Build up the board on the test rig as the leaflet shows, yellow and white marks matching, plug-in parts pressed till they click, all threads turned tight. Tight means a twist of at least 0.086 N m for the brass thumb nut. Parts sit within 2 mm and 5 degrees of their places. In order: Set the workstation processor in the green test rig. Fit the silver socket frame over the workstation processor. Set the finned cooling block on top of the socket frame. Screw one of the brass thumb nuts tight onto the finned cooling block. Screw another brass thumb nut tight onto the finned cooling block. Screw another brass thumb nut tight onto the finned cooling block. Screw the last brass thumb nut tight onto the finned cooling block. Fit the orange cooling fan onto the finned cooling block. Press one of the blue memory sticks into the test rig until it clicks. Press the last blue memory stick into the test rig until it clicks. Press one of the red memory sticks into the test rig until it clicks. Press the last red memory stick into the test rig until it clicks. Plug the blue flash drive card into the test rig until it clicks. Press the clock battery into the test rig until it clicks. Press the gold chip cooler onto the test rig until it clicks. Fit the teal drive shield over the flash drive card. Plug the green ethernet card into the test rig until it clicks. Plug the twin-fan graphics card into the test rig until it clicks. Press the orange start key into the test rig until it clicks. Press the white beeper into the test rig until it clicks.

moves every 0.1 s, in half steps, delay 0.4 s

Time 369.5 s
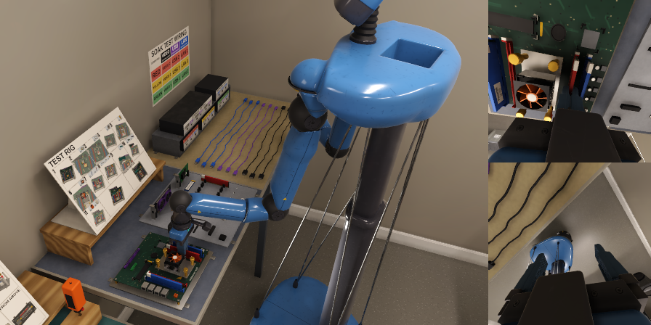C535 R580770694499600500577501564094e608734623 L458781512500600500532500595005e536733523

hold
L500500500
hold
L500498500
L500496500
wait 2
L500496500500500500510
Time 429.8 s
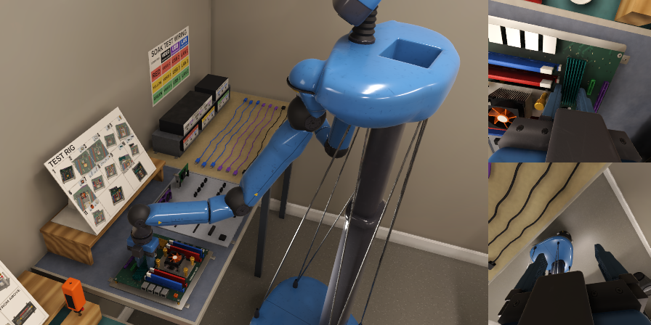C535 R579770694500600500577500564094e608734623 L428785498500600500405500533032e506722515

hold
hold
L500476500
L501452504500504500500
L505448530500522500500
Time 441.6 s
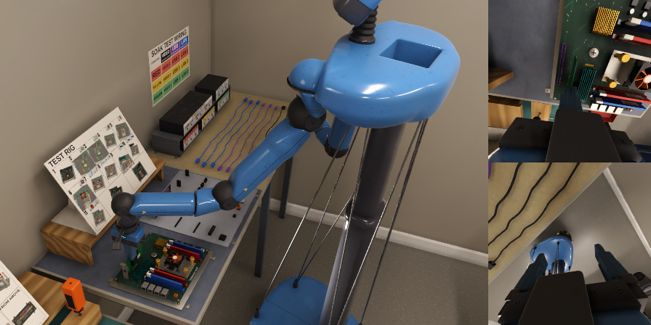C535 R579770694500600500577500564094e608734623 L418773496500600500595500468000e496714513

L500496500500502500512
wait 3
L502498499500500500500
hold
hold
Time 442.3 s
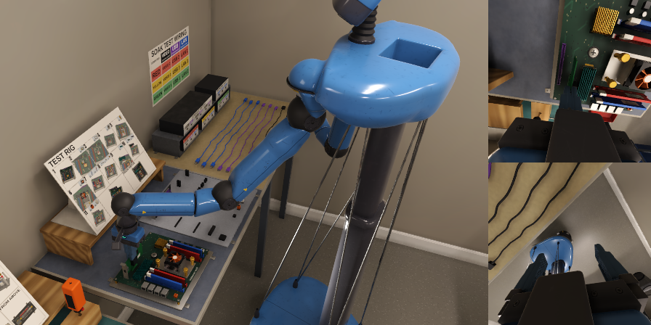C535 R579770694500600500577500564094e608734623 L418773496500600500595500468001e496714513

hold
L501474502
L502452512500500500504
L509462552
L518484592500500500507
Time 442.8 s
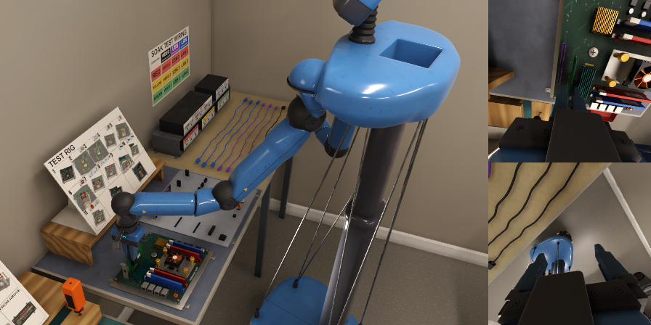C535 R579770694500600500577500564094e608734623 L418772496500600500595500468012e496714513

L521496616
L522500624502500499511
L522500624
L522500624500500500504
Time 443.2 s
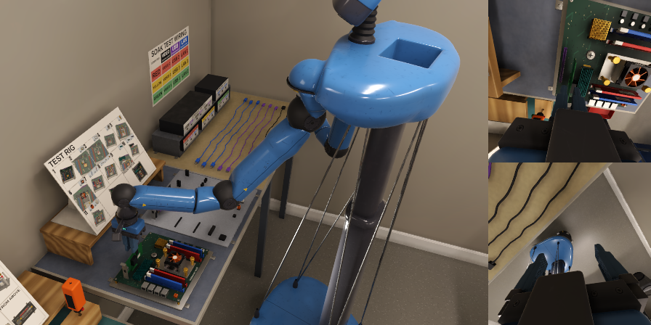C535 R579770694500600500577500564094e608734623 L419765504500600500595500468012e498717518

L522502624
L524502624502500499503
L522500624
L522500624
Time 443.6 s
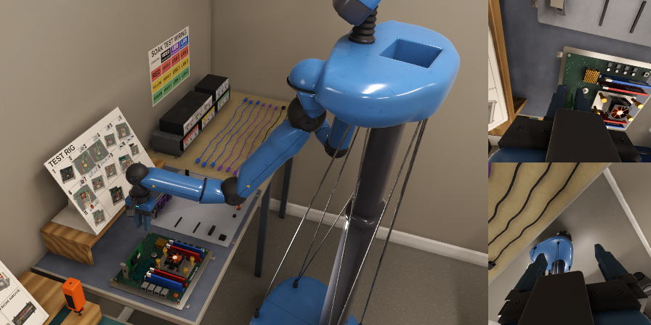C535 R579770695500600500577500564094e608734623 L423765528500600500595500468023e502720526

L521504621
L521508614
L518510602
L514508587
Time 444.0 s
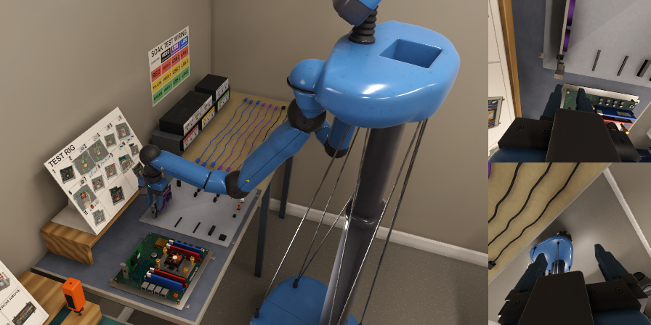C535 R579770694500600500577500564094e608734623 L429765560500600500595500468030e505720540

L512506564
L508502544
L504502522
hold
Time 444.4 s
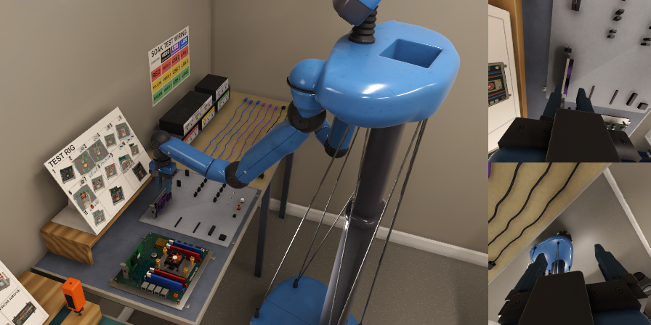C535 R579770694500600500577500564094e608734623 L433767584500600500595500468030e504717550

hold
hold
hold
hold
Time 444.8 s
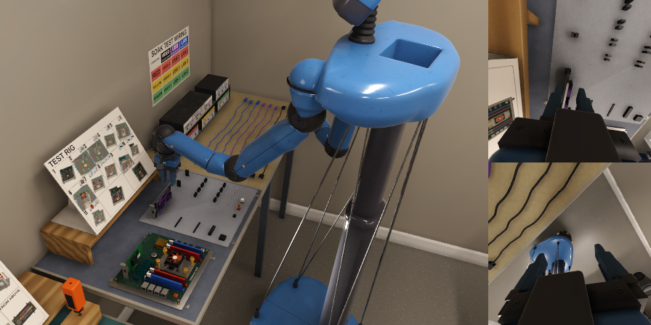C535 R579770694500600500577500564094e608734623 L435768592500600500595500468030e504716553

L501516502
L499532503
L498534501
L500528500
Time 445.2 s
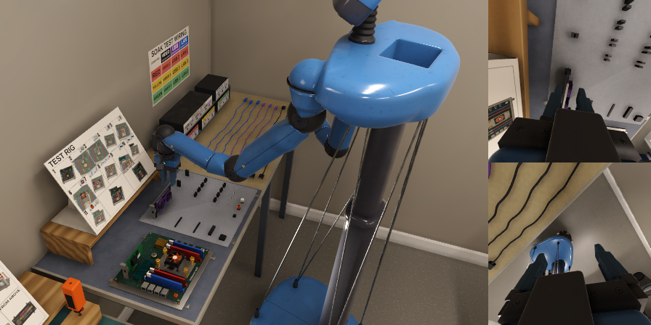C535 R579770694500600500577500564094e608734623 L435768592500600500595500468030e504716553

L502528499
L502526499
L500514500
hold
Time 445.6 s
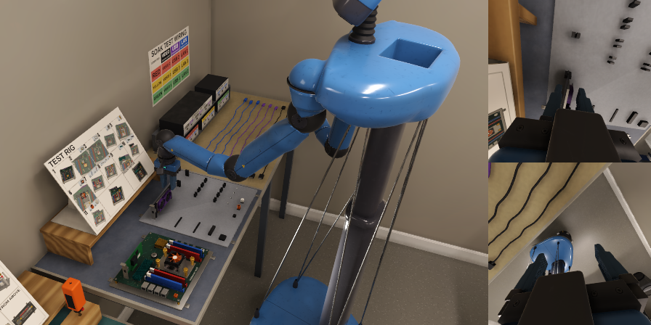C535 R579770694500600500577500564094e608734623 L435774593500600500595500468030e504716553

hold
hold
L501500497500500500470
hold
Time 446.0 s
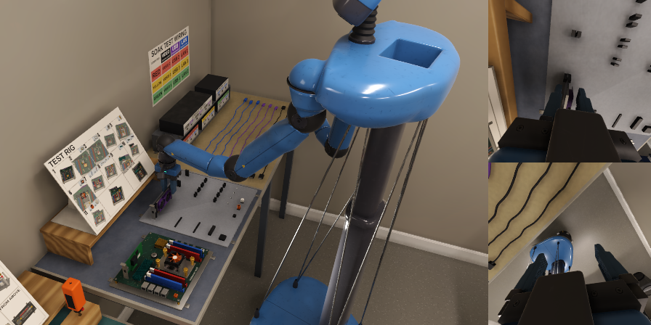C535 R579770694500600500577500564094e608734623 L435778593500600500595500468030e504716553

L500498500
hold
hold
L500500500
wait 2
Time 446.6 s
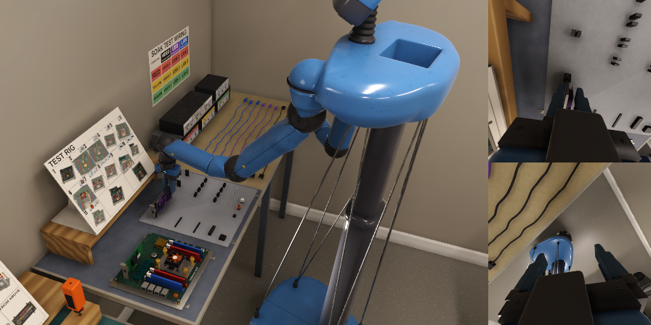C535 R579770694500600500577500564094e608734623 L435778592500600500595500468015e504716553

L500476500
L499450498
L497436486
L494432468
L489444433
L481462400
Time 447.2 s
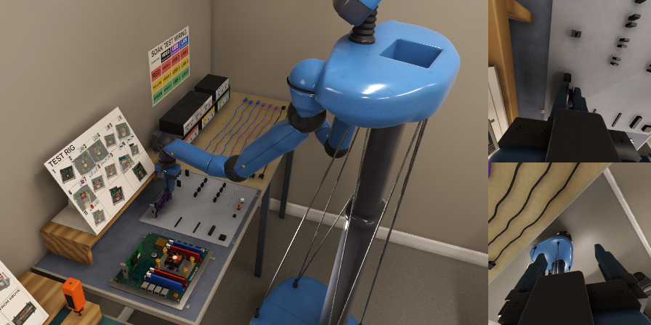C535 R579770694500600500577500564094e608734623 L435775592500600500595500468015e504716552

L477472385
L476472383
L479474384
L479474386
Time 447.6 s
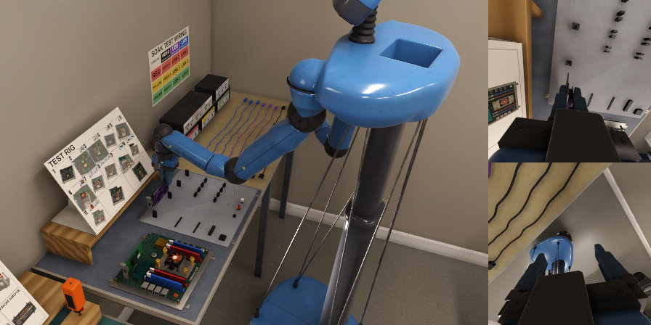C535 R579770695500600500577500564094e608734623 L433763585500600501595501468015e504717549

L477472386499500503500
L477474385498500505500
L476476383498500505500
L477482386
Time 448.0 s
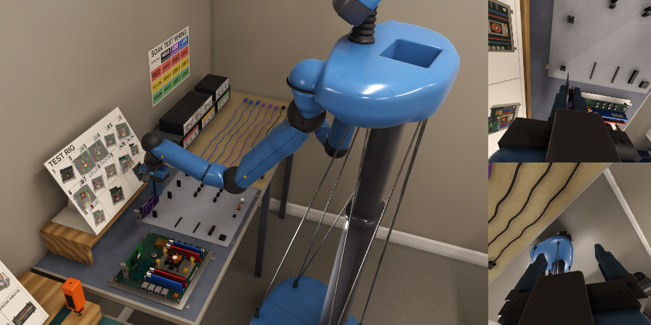C535 R579770694500600500577500564094e608734623 L427756555500600501595500468015e502719536

L483506406497500499500
L488534432498500494500
L493558464
L498568490
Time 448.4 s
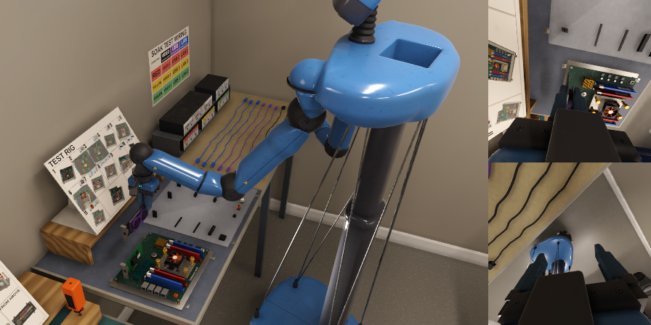C535 R579770694500600500577500564094e608734623 L423751533498600501595503468015e500718528

L501558502
L501540504
L503520501
hold
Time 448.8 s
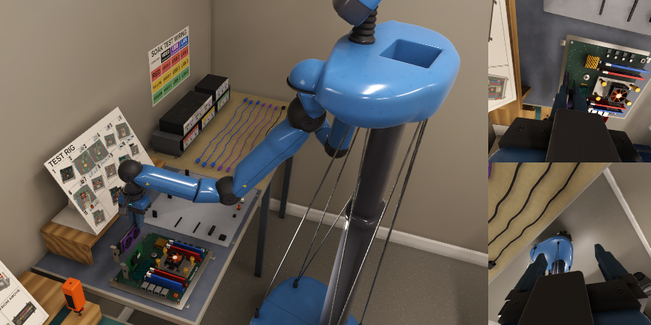C535 R579770694500600500577500564094e608734623 L420758517500600501595500468015e497716522

L500498500
hold
hold
hold
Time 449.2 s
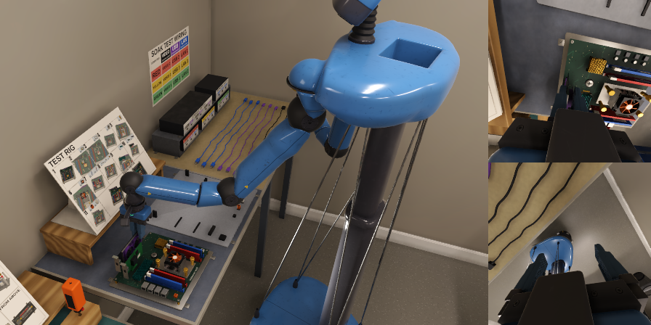C535 R579770694500600500577500564094e608734623 L420768517500600500595500468015e499718522

hold
L502508499
L502518499
L500518500
L500514500
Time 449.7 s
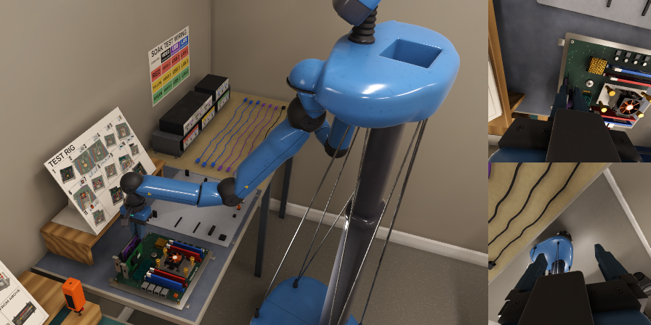C535 R579770694500600500577500564094e608734623 L420768517500600500595500468015e499718522

L500512500
L502510499
L500506500
hold
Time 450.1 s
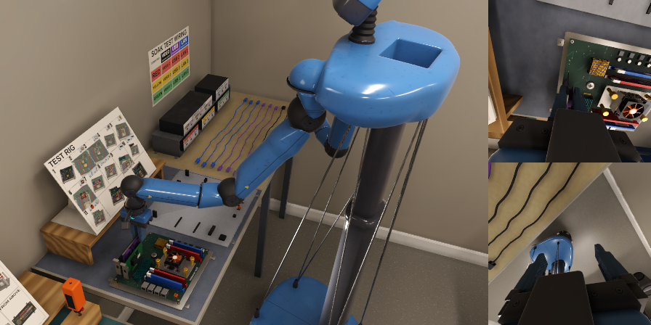C535 R579770694500600500577500564094e608734623 L420772517500600500595500468015e499718522

hold
L500504500502500499510
L500504500502500499506
hold
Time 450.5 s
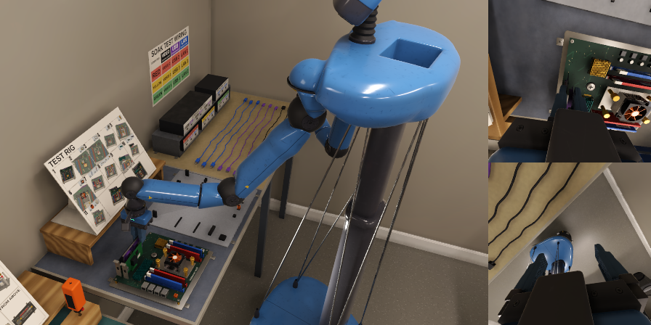C535 R580770694500600500577500564094e608734623 L420773517500600499595500468015e499718522

hold
hold
hold
hold
hold
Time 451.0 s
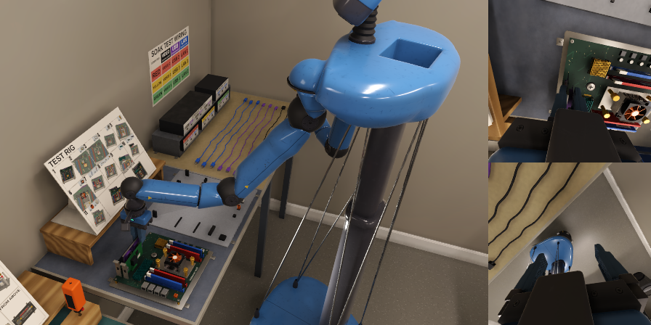C535 R579770694500600500577500564094e608734623 L420773517501600500595499468023e499718522

L500484500
L500468500500498500500
L499470498500486500500
L497480493500472500500
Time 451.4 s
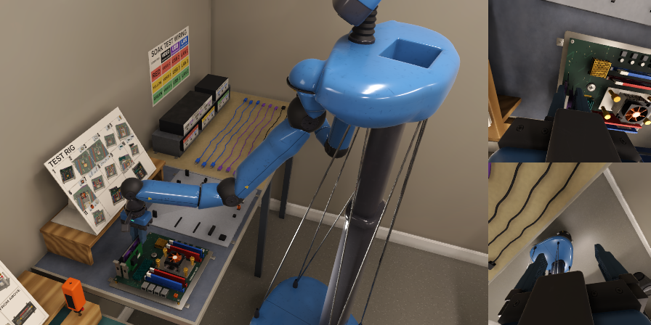C535 R579770694500600500577500564094e608734623 L420774517501600500595500468021e499718522

L493490488500452500500
L492496484500434500500
L491500482500426500500
L491500482500426500500
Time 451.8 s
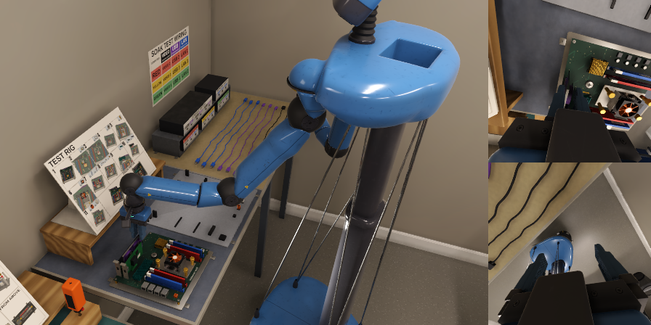C535 R579770694500600500577500564094e608734623 L420768516500600500598500478021e499717522

L491500482500426500500
L491500482500424500500
L491500482499424498500
L491498482499426498500
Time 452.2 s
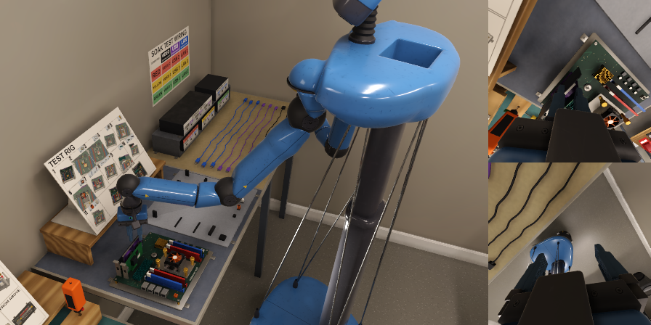C535 R579770694500600500577500564094e608734623 L418768513500600500597500525021e497716520

L491498482500426500500
L492500484500430500500
L496506491500456500500
L501510497
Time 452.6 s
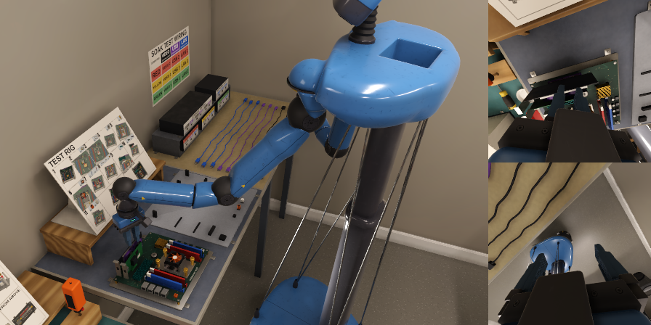C535 R579770694500600500577500564094e608734623 L416768509501600500567499574021e495714519

L502510499
L500506500
hold
hold
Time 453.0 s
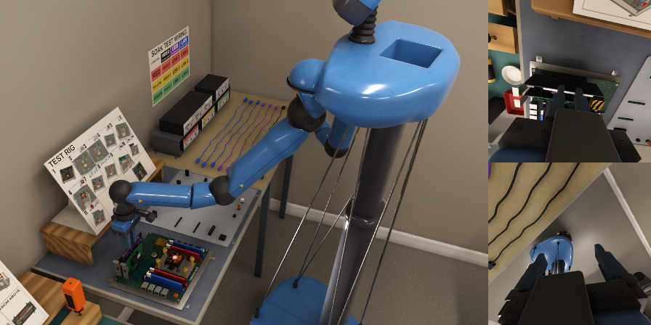C535 R579770694500600500577500564094e608734623 L414769506500600500532500595021e493713517

hold
L500512500
L500518500
L500526500
L500534500
L500540500
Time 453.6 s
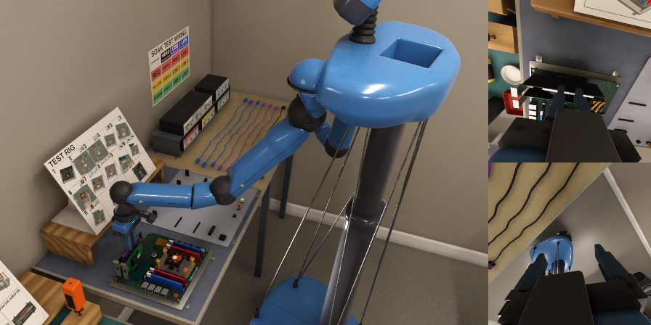C535 R580770694500600500577500564094e608734623 L414769506500600500532500595021e493713517

L500544500
L500546500
L500546500
L500548500
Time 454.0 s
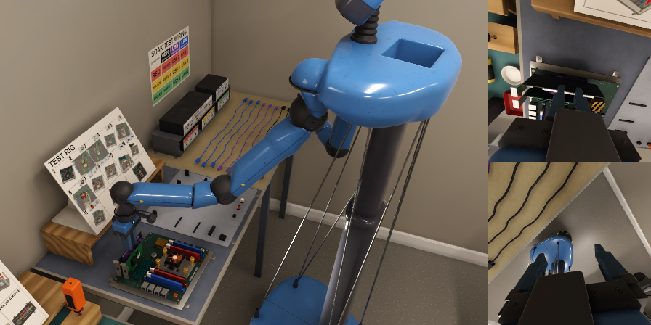C535 R581770695499600500577501564094e608734623 L414769506499600500532500595021e493712517

L500546500
L500536500
L500526500
L500518500
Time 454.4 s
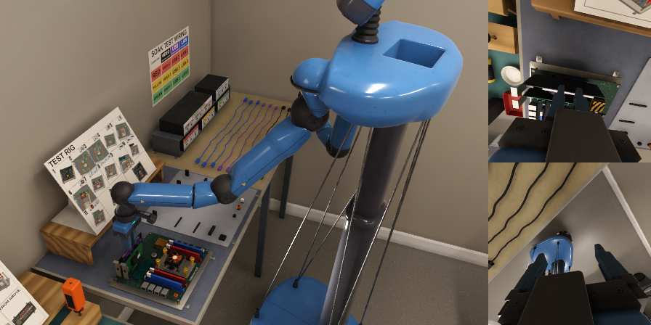C535 R581770695499600500577501564094e608734623 L414769506499600500532500595021e493712517

L500510500
L500506500
L500504500
L500502500
hold
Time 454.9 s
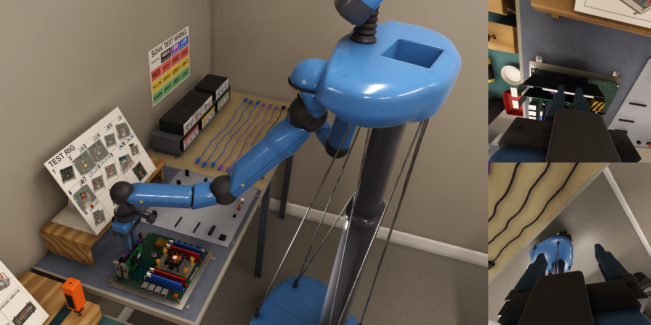C535 R580770694499600500577501564094e608734623 L414769506500600500532500595021e493713517

hold
L507484506500498500500
L517466515500494500500
L542474537500478500500
L572492558500464500503
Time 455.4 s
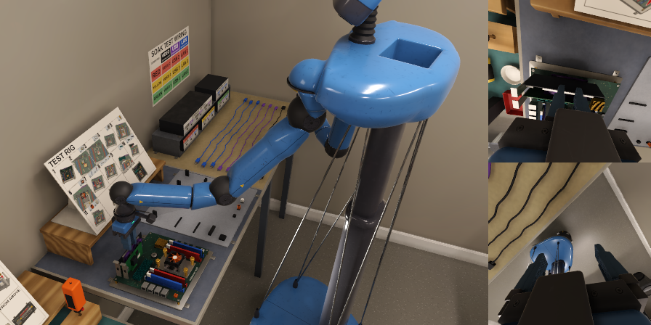C535 R579770694500600500577500564094e608734623 L414769506500600500532500595021e493713517

L588504573500458500500
L594508577500456500500
L597514578499454498500
L595518579501454497503
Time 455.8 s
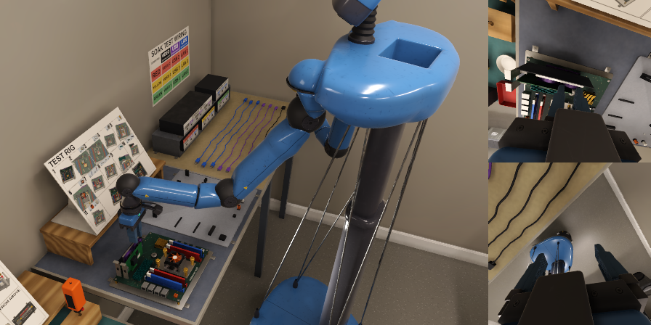C535 R579770694500600500577500564094e608734623 L423765514500600500517500599021e502720521

L594518577502454499500
L594518577500454500500
L595518579501454497500
L595516579501454497500
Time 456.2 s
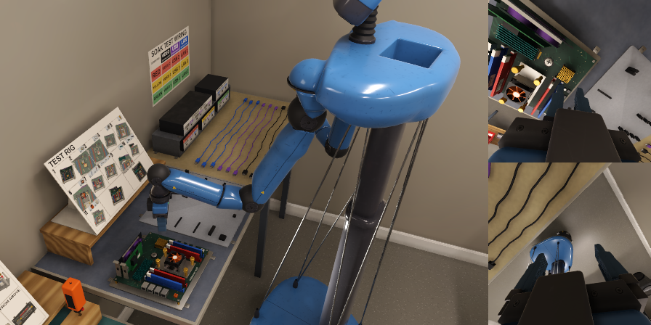C535 R580770694500600500577500564094e608734623 L444767531500600500482500598025e521729527

L594516577502454499503
L594518577502456499500
L592520576502456499500
L589520575500456500500
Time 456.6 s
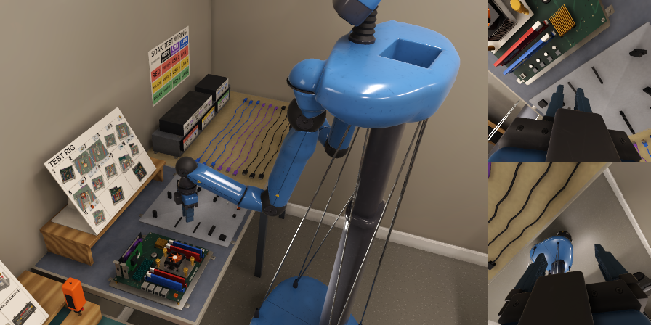C535 R579770694500600500577500564094e608734623 L462770546500600500453500588025e535733529

L589520575501456497500
L586520572502458499500
L578518562502464499500
L566516554502468499500
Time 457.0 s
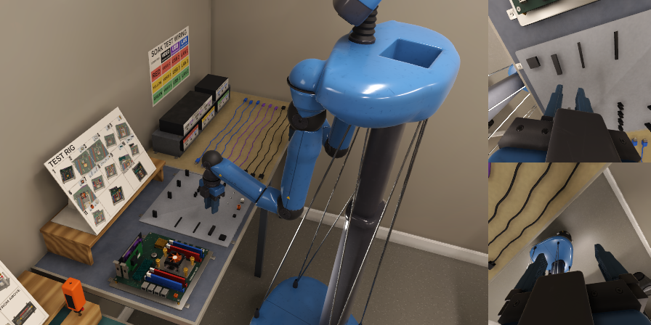C535 R579770694500600500577500564094e608734623 L483774563500600500426500567028e550735526

L551512543502476499500
L536510531501484497500
L519506516501490497500
hold
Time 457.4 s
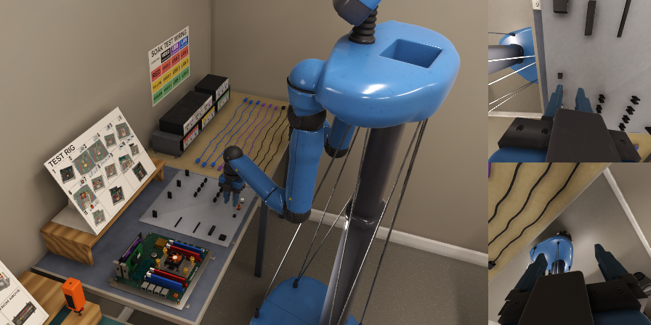C535 R579770694500600500577500564094e608734623 L503779579499600500408500539028e555734521

hold
hold
hold
L500514500
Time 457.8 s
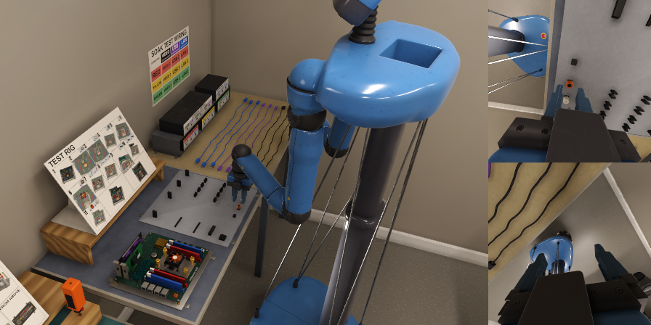C535 R579770694500600500577500564094e608734623 L508780583500600500405500532028e555734521

L500528500
L500530500
L500526500
L501524497
L500520500
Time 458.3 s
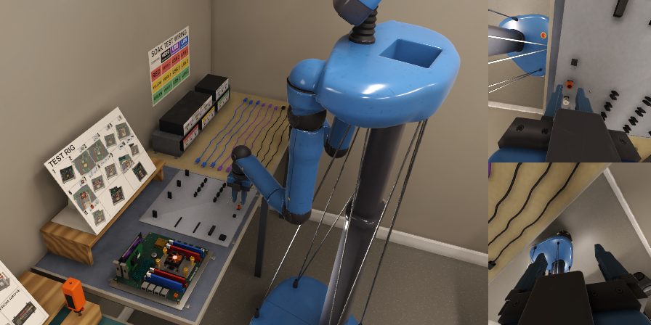C535 R579770694500600500577500564094e608734623 L508783583501600500405501532028e555734520

L500512500
hold
hold
hold
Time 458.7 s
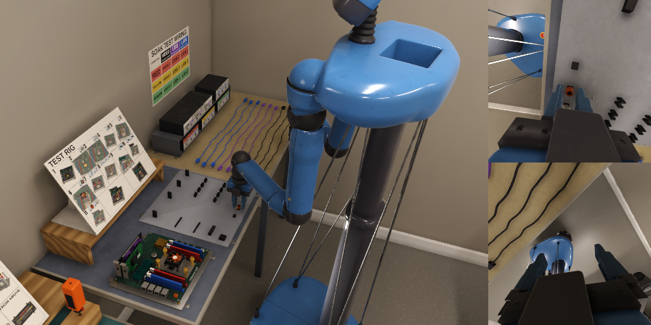C535 R579770694500600500577500564094e608734623 L508788583501600500405501532028e556734520

L500498500500500500472
hold
hold
hold
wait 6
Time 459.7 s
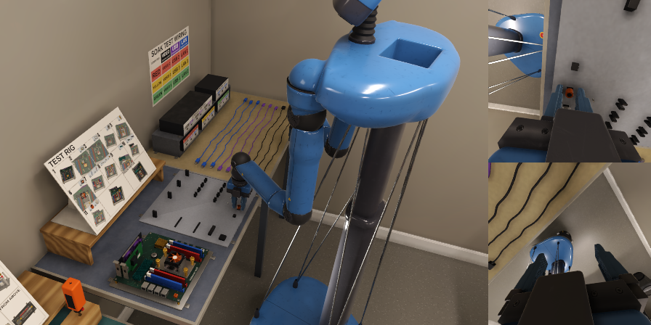C535 R579770694500600500577500564094e608734623 L507789583501600500405500532028e556734520

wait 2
L498480494
L494460485
L479462452
L466472419
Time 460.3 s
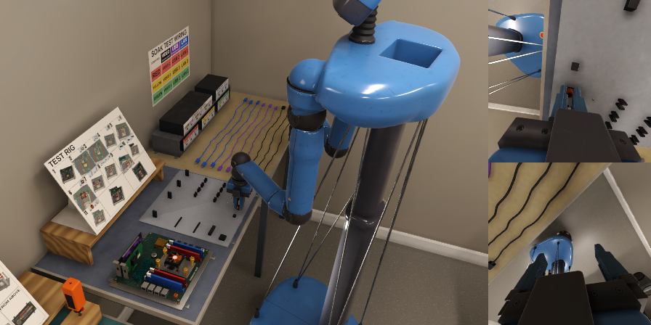C535 R579770694500600500577500564094e608734623 L507789583501600500405500532013e556734520

L459478400
L454480393
L452480392
L452480392
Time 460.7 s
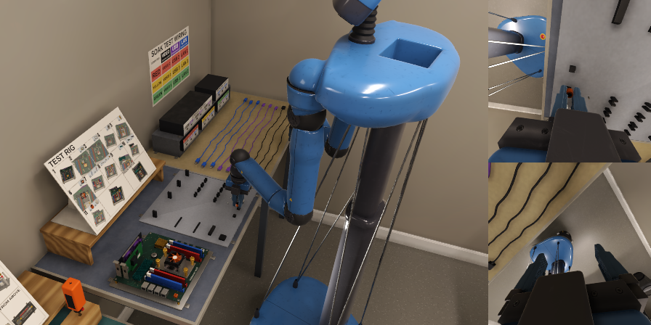C535 R579770695500600500577500564094e608734623 L505783578501600501405500532013e557734519

L452480392
L452480392
L454480391
L451480390
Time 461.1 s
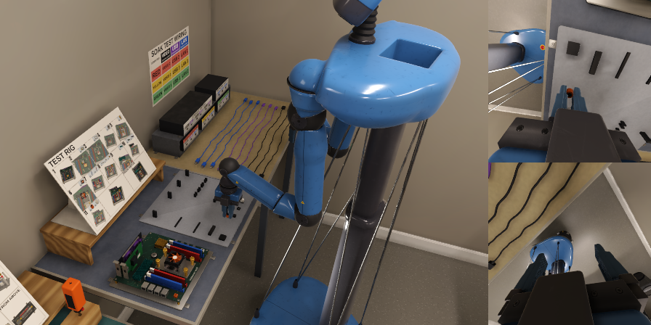C535 R579770694500600500577500564094e608734623 L494777552501600501405501532013e565734520

L450482388
L451482390496500501500
L451484390497500503500
L450488388
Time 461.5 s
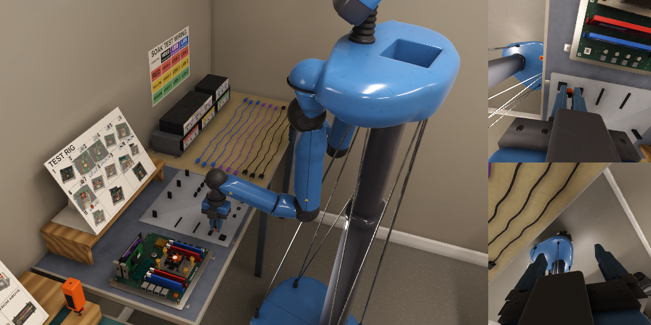C535 R579770694500600500577500564094e608734623 L484773529501600501405500532013e559734525

L452492388
L453498390497502499500
L453504394
L455510400
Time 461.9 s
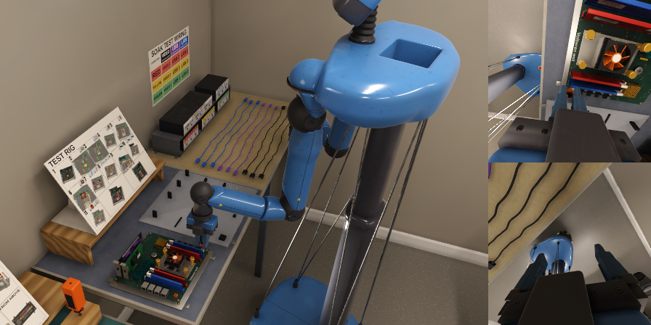C535 R579770694500600500577500564094e608734623 L475769508500600501405500532013e549735524

L464524419
L475536441
L484536463
L490530480
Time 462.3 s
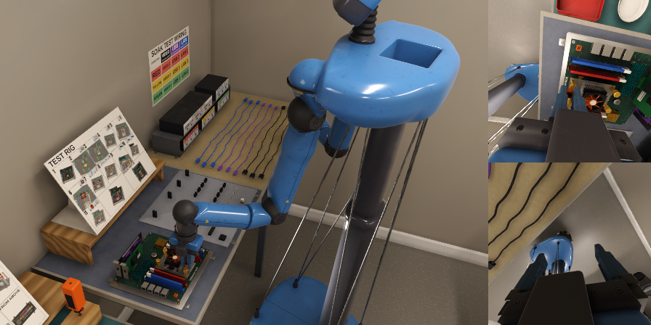C535 R579770694500600500577500564094e608734623 L463769481500600500405500533013e530731514

L495520493
hold
hold
hold
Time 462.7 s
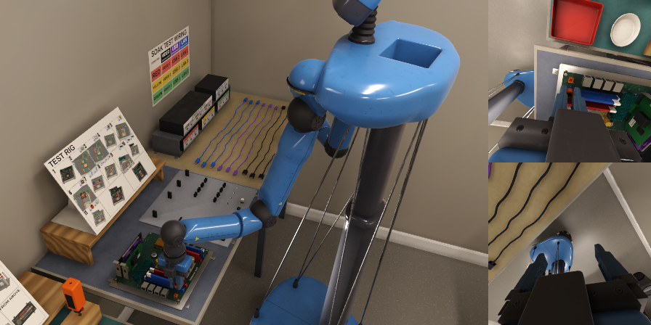C535 R579770694500600500577500564094e608734623 L459776470500600500405500533013e526730510

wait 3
L500510500
L500520500
L500520500
L500516500
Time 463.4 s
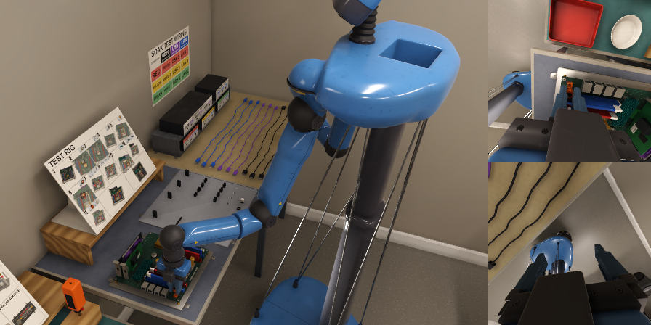C535 R579770694500600500577500564094e608734623 L458778469500600500405500533013e526730510

L500514500
L500512500
hold
L500504500
